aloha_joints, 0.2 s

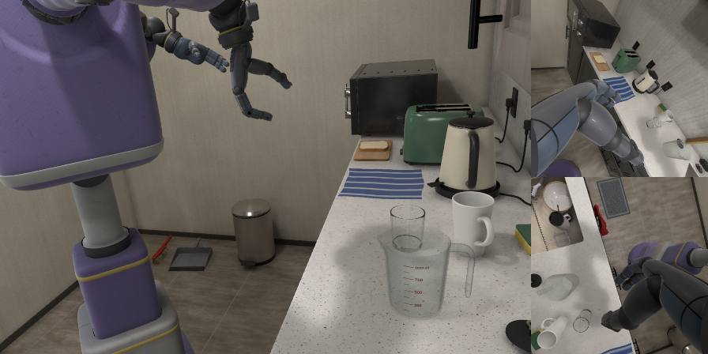R joints -32 90 22 133 71 -80 -122, 340 -438 1327, 72 -22 -65, -65 9 -75, 53, tips 17 7 106, 26 75 107, 7 75 107. L joints 16 17 -30 136 23 -84 104, 390 38 1368, 14 -90 -42, -85 -33 41, 83, tips 17 11 104, 26 -92 107, 7 -92 107. Torso joints 706. Camera -19 -1154 1477, 38 85 -35, 89 -44 -10
[0.279, 0.289, -0.531, 2.379, 0.398, -1.460, 1.821, 1.00, 0.017, 0.011, 0.104, 0.026, -0.092, 0.107, 0.007, -0.092, 0.107, -0.555, 1.567, 0.387, 2.320, 1.232, -1.400, -2.137, 0.64, 0.017, 0.007, 0.106, 0.026, 0.075, 0.107, 0.007, 0.075, 0.107, 0.706]

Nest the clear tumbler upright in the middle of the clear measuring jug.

[0.289, 0.286, -0.528, 2.382, 0.402, -1.472, 1.825, 1.00, 0.017, 0.011, 0.104, 0.026, -0.092, 0.107, 0.007, -0.092, 0.107, -0.502, 1.423, 0.384, 2.278, 1.217, -1.332, -1.998, 0.66, 0.017, 0.005, 0.106, 0.026, 0.076, 0.107, 0.007, 0.076, 0.107, 0.703]
